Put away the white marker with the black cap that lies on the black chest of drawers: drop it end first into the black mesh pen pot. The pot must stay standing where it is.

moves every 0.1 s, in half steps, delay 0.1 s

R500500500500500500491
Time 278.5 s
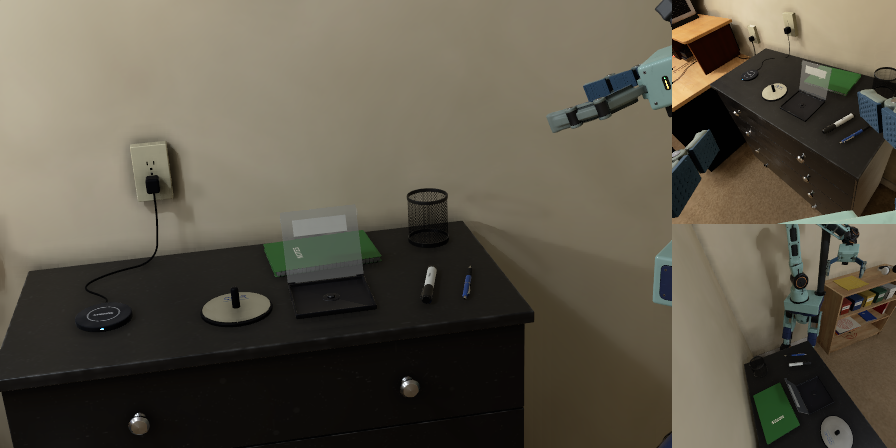C521 R575585577422538550552496585138e648521620

R493506510493500499500
R483514528484500497483
R470524554473502494500
R460534574461504492492
R458544586456506490500e511538625
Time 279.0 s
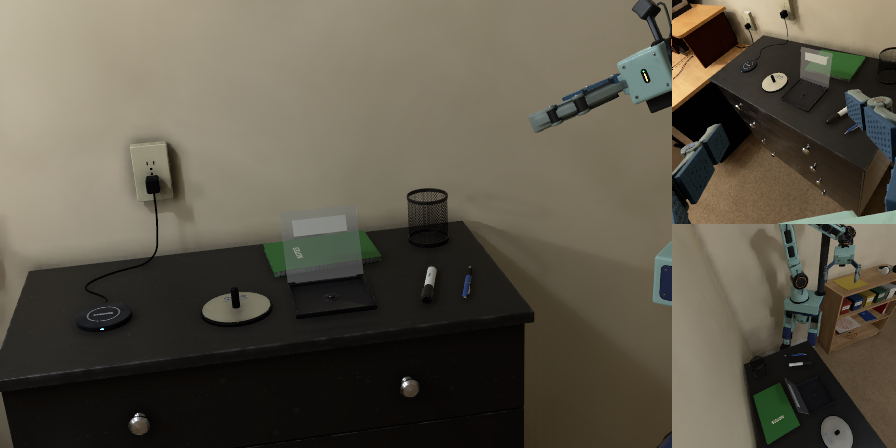C521 R570589585424547544554508584119e648523630

R458548589456508490489e515548624
R459552587456510490500e522554616
R463552586457510488489e528558603
R466554585458512487500e529562591
R468556587460514488489e527562578
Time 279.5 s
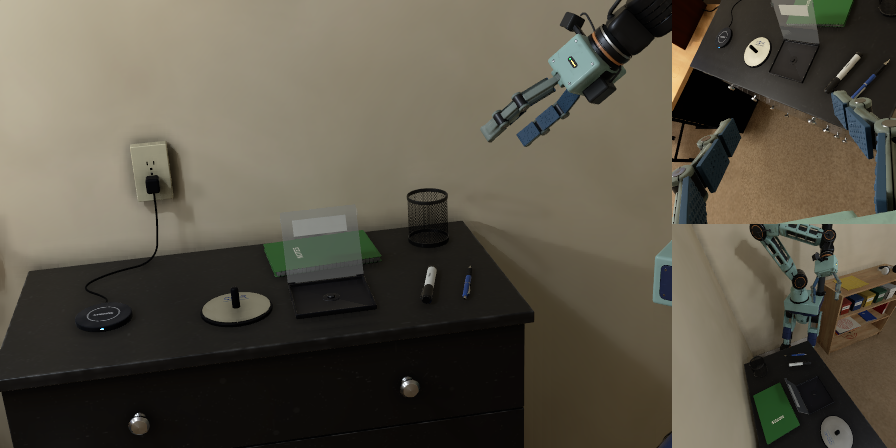C521 R560601607432568528561532572099e653536661

R469558585461516486500e522560568
R472560582462516485488e514556559
R472562582464518484500e508554551
R473564584465520485488e501556547
R474566579468522485500e494554543
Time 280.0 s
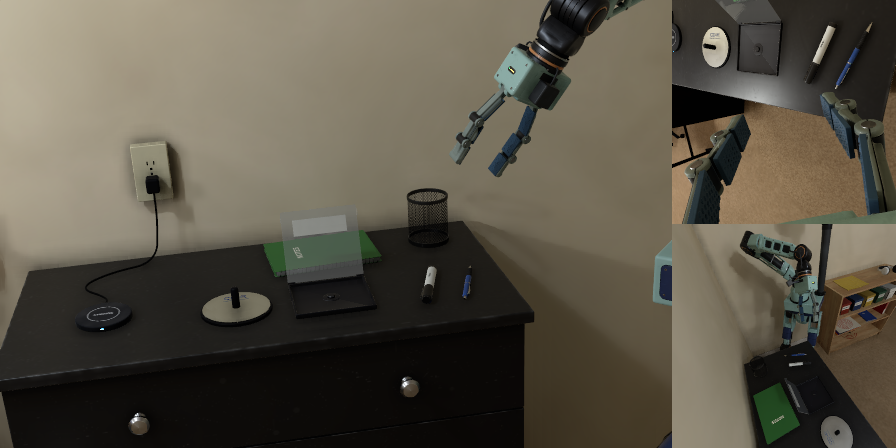C521 R551617631445583508576545547079e658552679

R476570581468522482489e486552539
R476574578471522482500e479552535
R478576572474522482489e472552534
R478582569475524480500e466554532
R479584565475524480500e462554528
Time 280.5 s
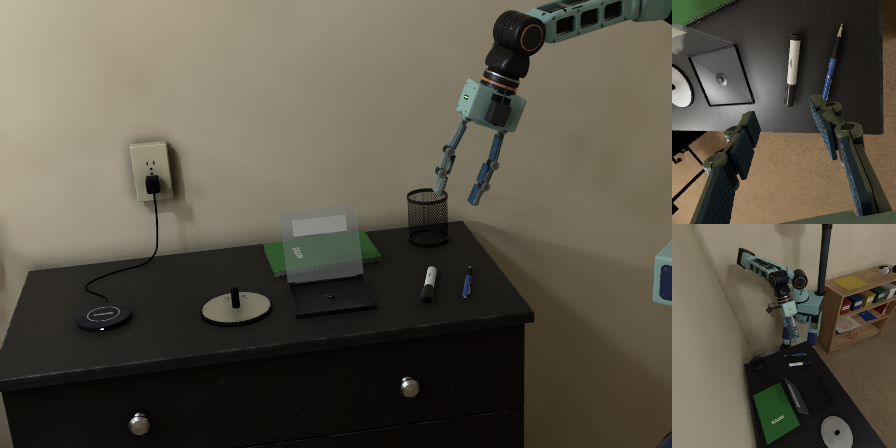C521 R544638654462592490591540514054e654568691

R480590555476526479500e457554524
R480594541479526478500e451534513
R481586524483522482500e451518504
R485560508489516488500e463512502
R494532500495508493500
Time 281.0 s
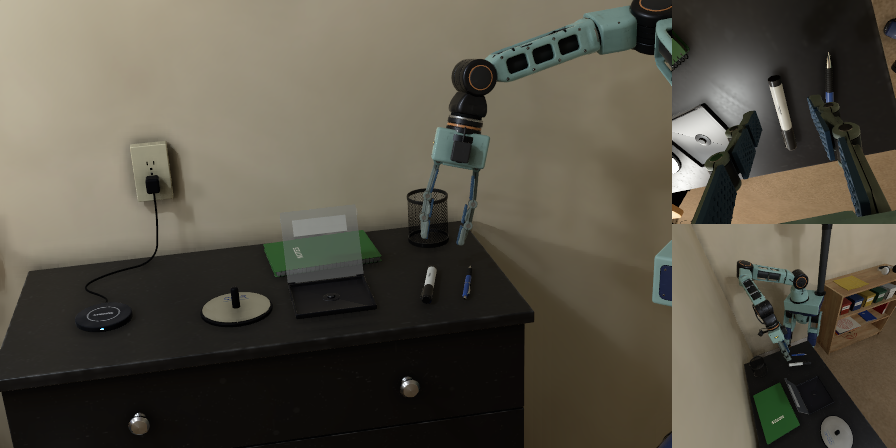C521 R538662666475594477597522486054e641580696

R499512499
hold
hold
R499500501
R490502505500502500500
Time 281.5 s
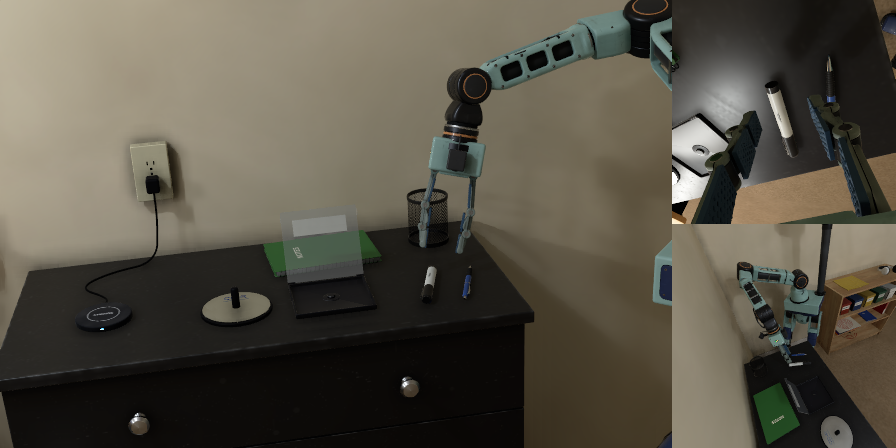C521 R538665665477594476597520484054e638581696

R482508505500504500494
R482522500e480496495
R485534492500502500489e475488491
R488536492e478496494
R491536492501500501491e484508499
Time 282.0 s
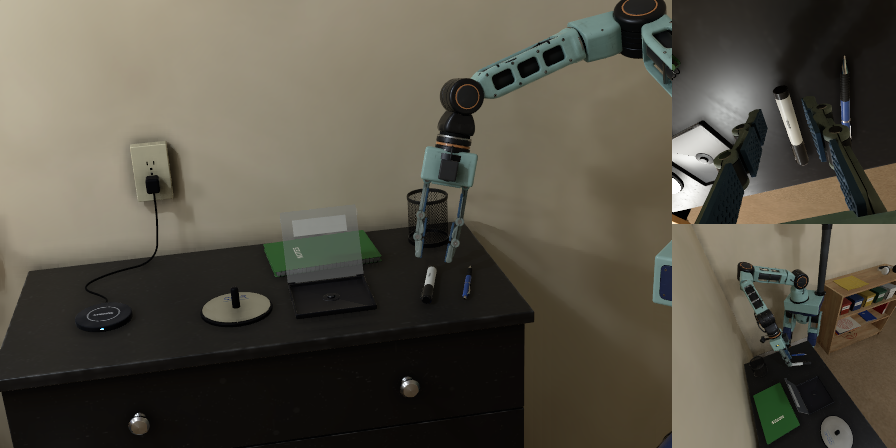C521 R534669665476594477596520482042e634581695

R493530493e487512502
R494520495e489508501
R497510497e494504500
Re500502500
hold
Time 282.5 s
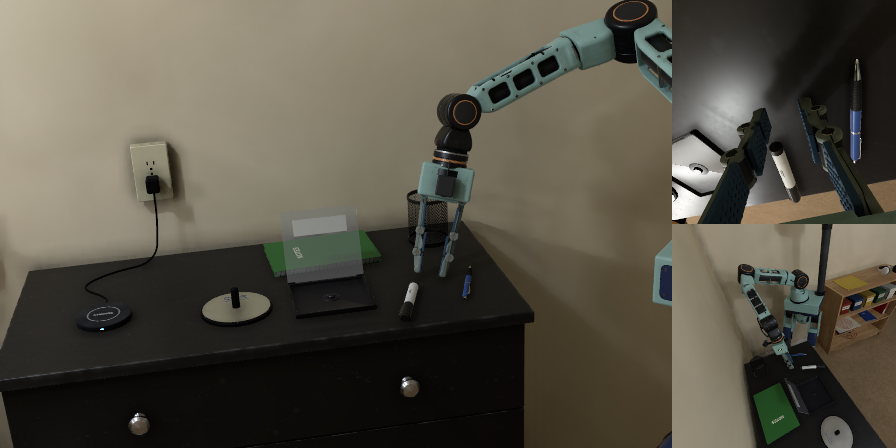C521 R532676664476594477596520482033e631583695

hold
R482484490499500499507
R466468475499502499513
R453468447497502497500
R455484427497504497494
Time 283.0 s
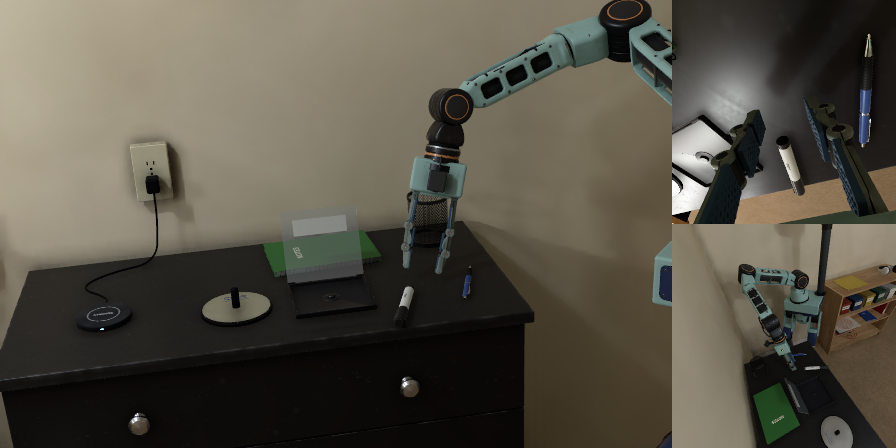C521 R527672660476594477596519481046e627582694

R465508428497504497500
R478526440497502497489
R490528464
R496522480
R498512490
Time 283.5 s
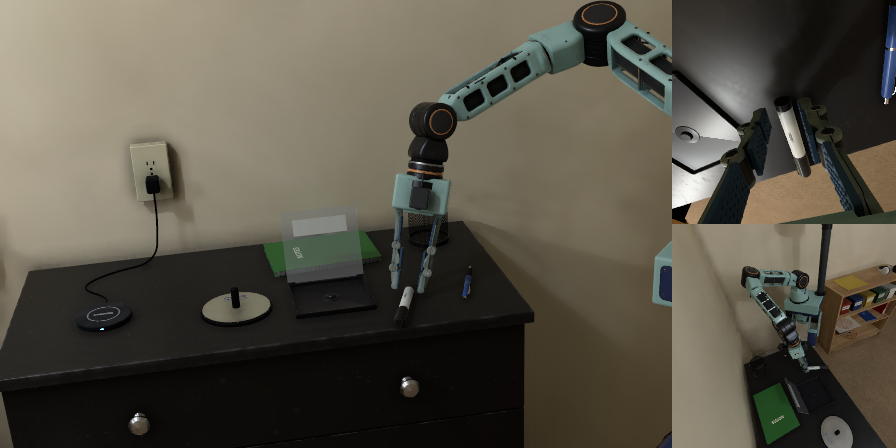C521 R520675645478594475596517479033e614582689

hold
hold
R500502500499500501477
hold
hold
hold
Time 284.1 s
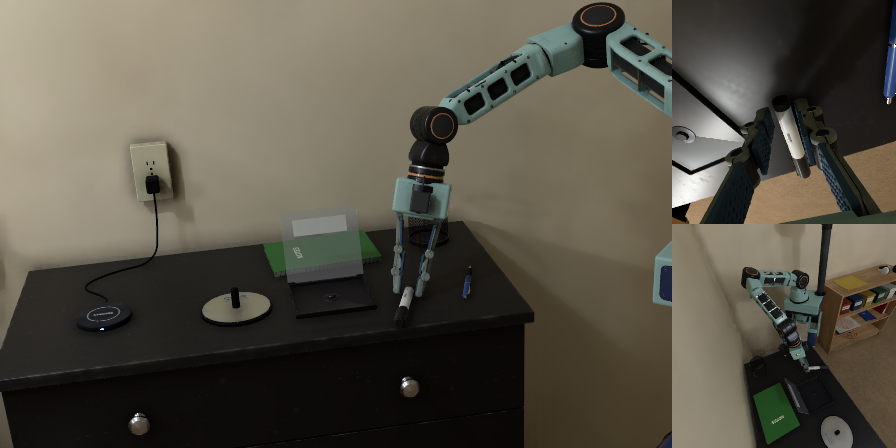C521 R520676644478594474596517479020e614583689

hold
hold
R500488500501500499500
R500468503503500500504
R502442507511498499500
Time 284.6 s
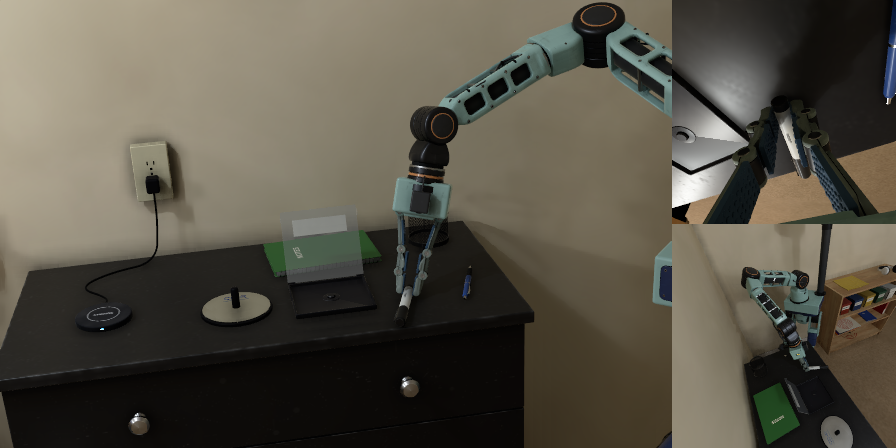C521 R520676644478594474596517479016e614582689

R504422514522496496500
R503414521531492496500
R503412530535492497500
R506418538537492495500
R508420545537492495500
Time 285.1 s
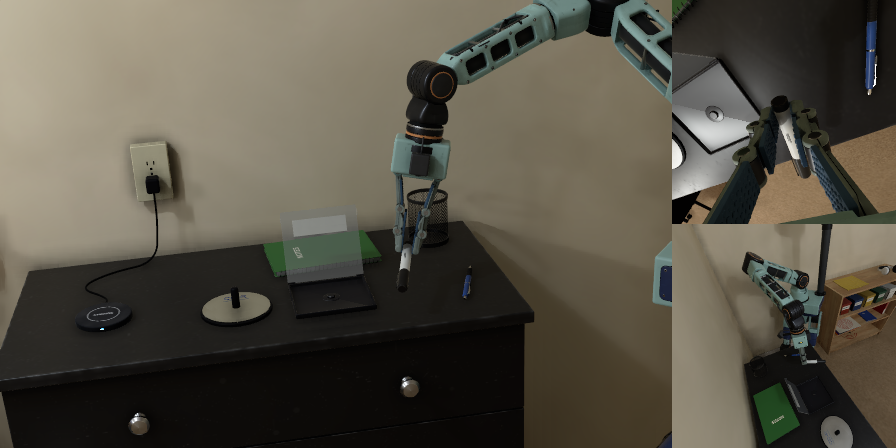C521 R521658647480598491597519486016e615565681

R510428549537492495500
R511434556537492495500
R512438562537492495500
R512442567537492495500
R514450569535494497500
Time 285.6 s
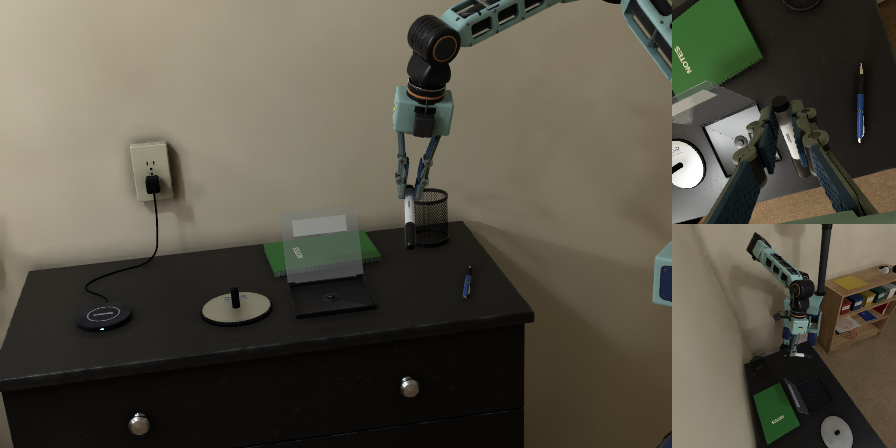C521 R524635662483595526599517501016e617550669

R515454573537492498500
R515462576538492497500
R517468580537492495500
R516478581537492495500
R519484584535492497500
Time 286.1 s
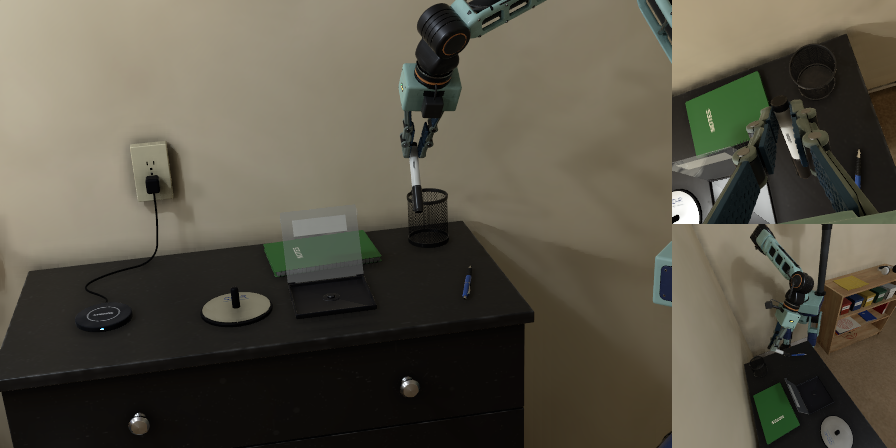C521 R528624682483581556599511513016e622542663

R519494584535492497500
R519504587537492498500
R515510573532494497500
R511510550523496499500
R506508529514496499500
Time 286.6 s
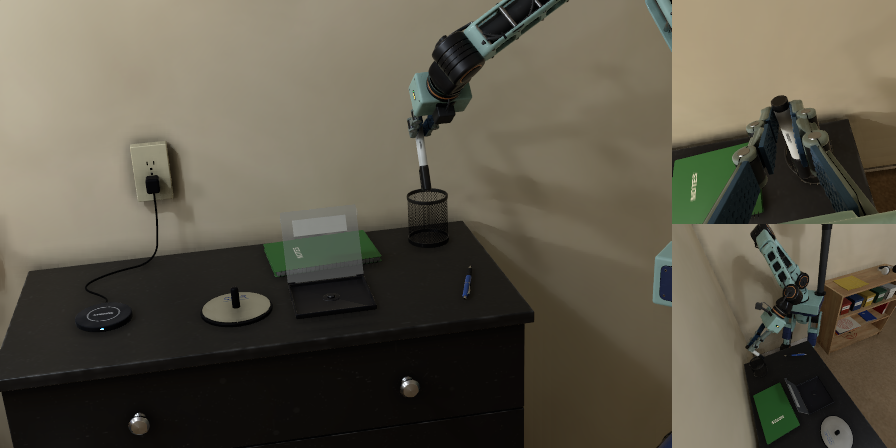C521 R533623705481560578598502522016e623542662

hold
hold
hold
hold
R500524497
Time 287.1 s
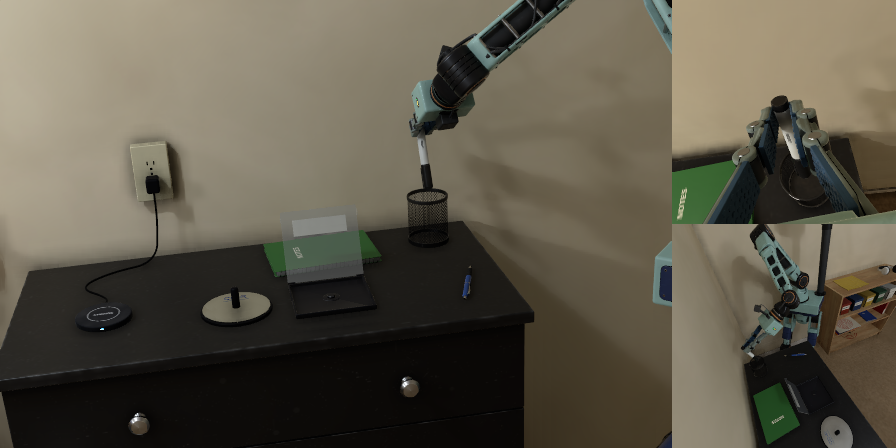C521 R534624709480555581597500524016e623542663

R501550496e482534535
R500576494e474552550
R500592494e469570558
R498584493e470566548
R498570496
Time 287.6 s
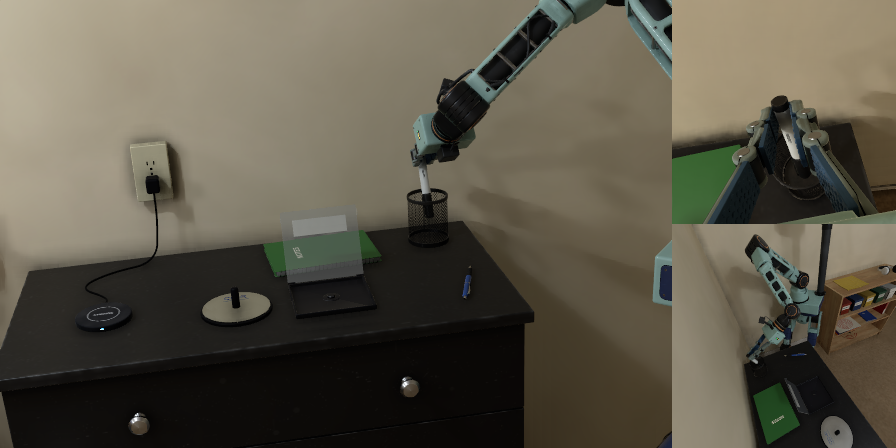C521 R534641708481555581597500523016e617553672

R500546497
R500530497e495526517
R501514499e501520514
hold
hold
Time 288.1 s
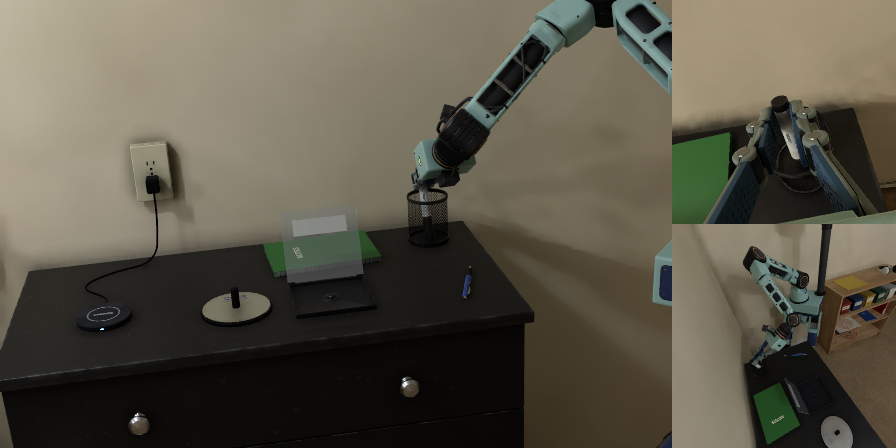C521 R534651707481555581597500523016e613562678

hold
R500500500500500500534
hold
hold
hold
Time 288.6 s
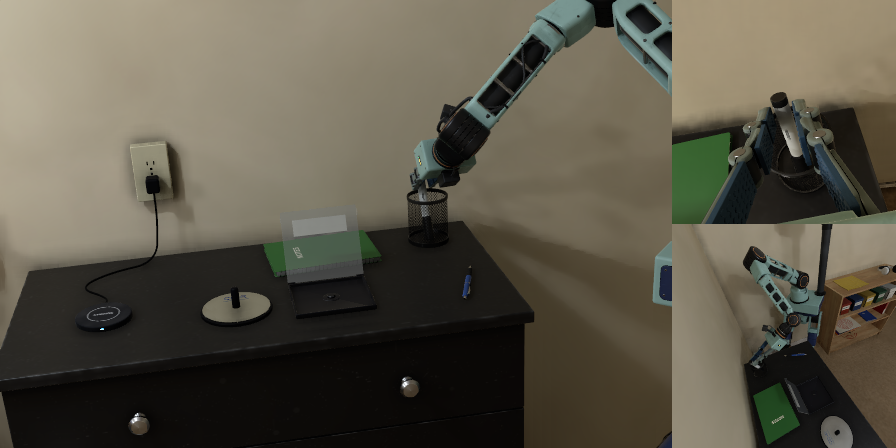C521 R534651707481555581597500523027e614562678

hold
hold
R500498497
R503484484
R508464467
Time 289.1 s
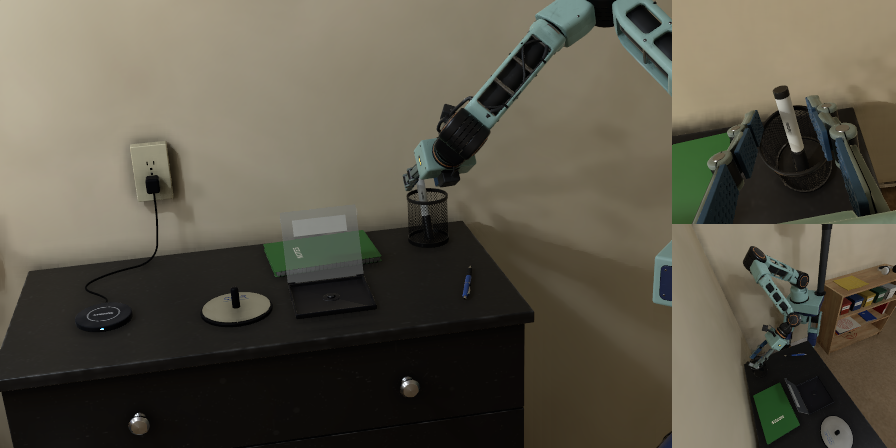C521 R534650707481555581597500523050e614562678

R513440453
R513420444
R514406445
R513404453
R508424467
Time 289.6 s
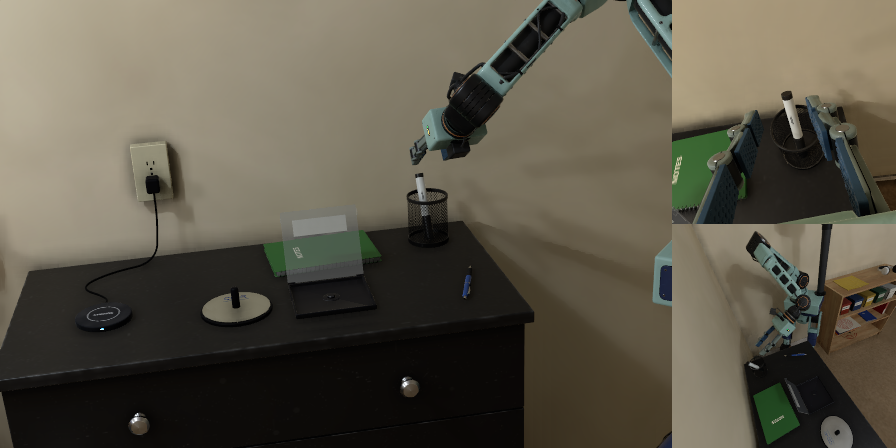C521 R537631693480555581597500524050e619550670

R505450480
R501476493
R501492499
hold
hold
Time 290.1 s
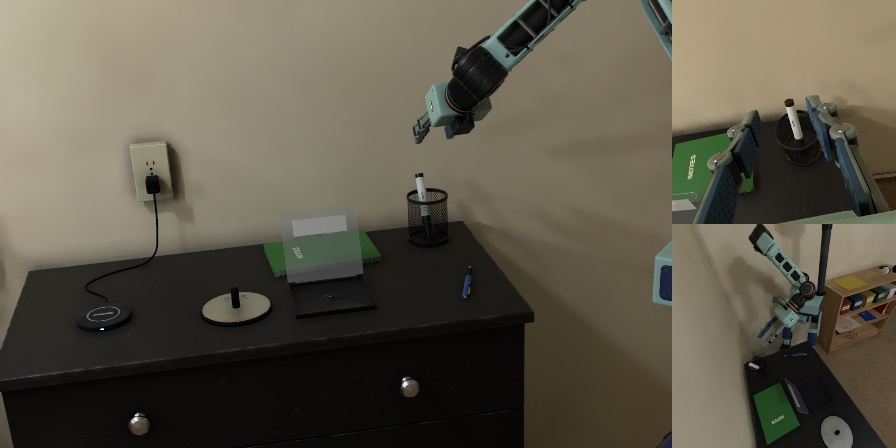C521 R538621689480555581597500524050e623543665

hold
hold
hold
hold
hold
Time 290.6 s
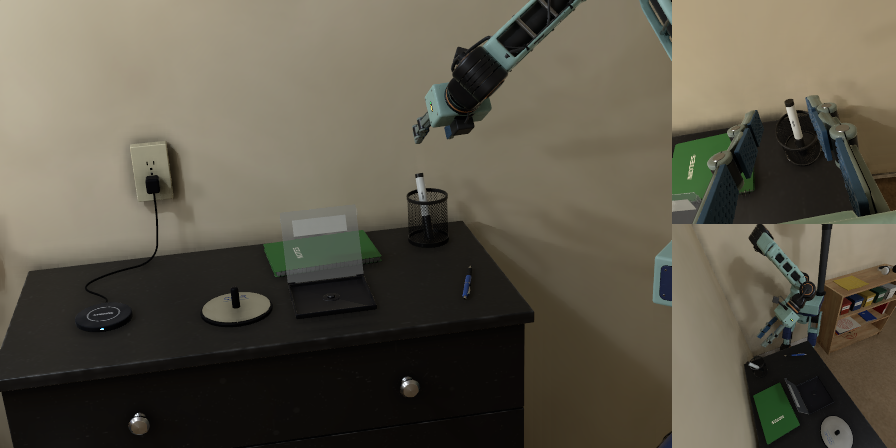C521 R538621689480555581597500523050e623543665

hold
hold
hold
hold
hold
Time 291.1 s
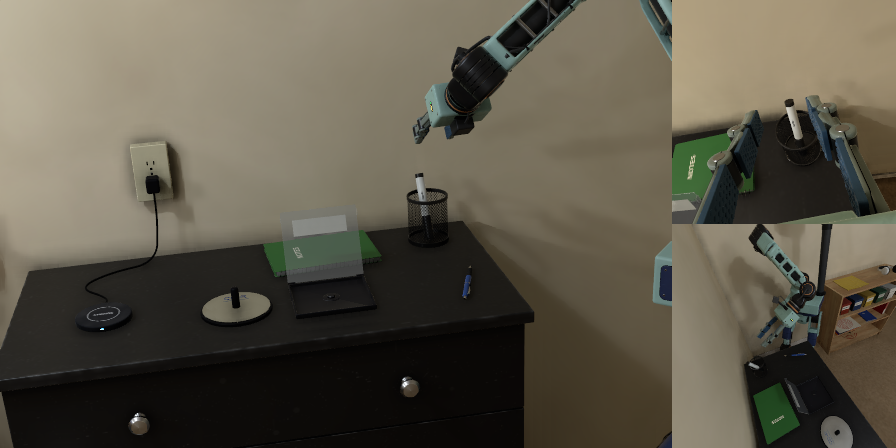C521 R538621689480555581597500523050e623543665

done
